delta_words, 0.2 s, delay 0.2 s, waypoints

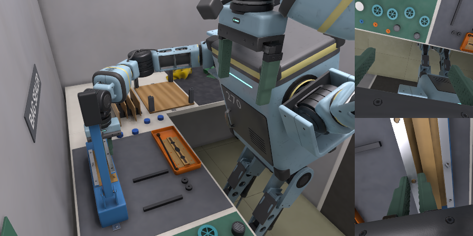R -256 576 710, 0 100 1, -93 0 -38, 13. L 110 185 416, 0 100 0, -37 0 93, 110. Base. Camera 1529, -1 53 85, 100 1 0

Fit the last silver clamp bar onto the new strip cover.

R down 6 away 1 tipaway 1 close 13 L right 0 tipaway 0 B500501500
